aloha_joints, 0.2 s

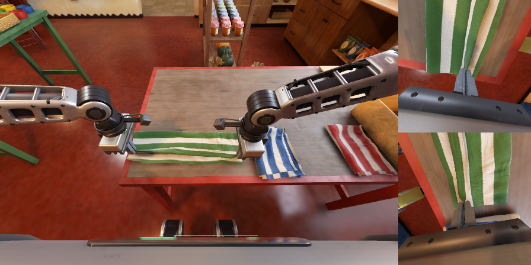R joints 99 36 -124 122 80 -62 -4, 336 -135 826, 0 0 -100, 100 0 0, 5. L joints 88 58 -112 121 76 -70 -24, 351 226 825, 0 0 -100, -100 0 0, 2. Torso joints 394. Base. Head 0 54. Camera 113 0 1257, 58 0 -81, 0 -100 0
[1.535, 1.011, -1.954, 2.118, 1.330, -1.229, -0.420, 0.02, 1.720, 0.635, -2.168, 2.128, 1.396, -1.076, -0.075, 0.04, 0.394, 0.000, 0.000, 0.000, 0.000, 0.948]

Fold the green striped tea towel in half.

[1.532, 1.016, -1.956, 2.128, 1.322, -1.228, -0.413, 0.22, 1.720, 0.636, -2.169, 2.139, 1.389, -1.078, -0.064, 0.22, 0.394, 0.000, 0.000, 0.000, 0.001, 0.946]
